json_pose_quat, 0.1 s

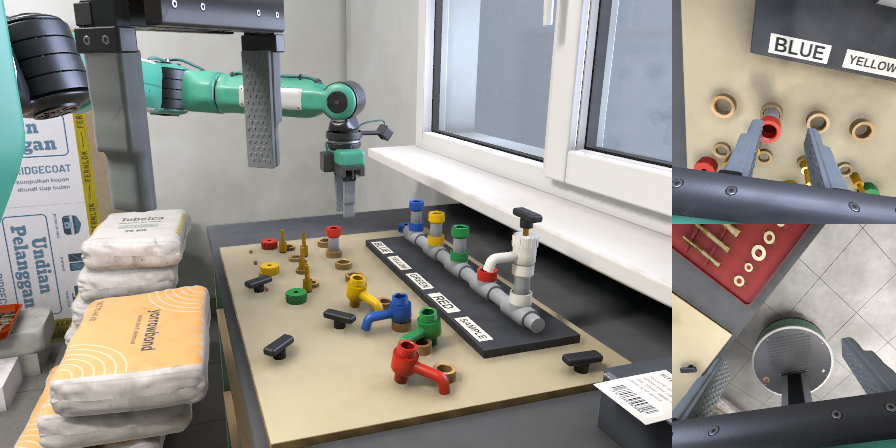R 557 -39 344, 0 0 -100, 0 -100 0, 110. L 318 696 114, 0 0 -100, 65 -76 0, 42. Base. Camera 760 -305 403, -40 87 -28, 91 41 -2
{"right": {"position": [0.557, -0.039, 0.344], "rotation": [0.001, 1.000, 0.000, -0.001], "gripper": 0.110}, "left": {"position": [0.318, 0.696, 0.114], "rotation": [0.001, -0.938, -0.346, 0.001], "gripper": 0.042}, "base": [0.000, 0.000, 0.000]}

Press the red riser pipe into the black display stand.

{"right": {"position": [0.557, -0.038, 0.344], "rotation": [0.001, 1.000, 0.000, -0.002]}, "left": {"position": [0.298, 0.695, 0.103], "rotation": [0.001, -0.938, -0.346, 0.004]}}
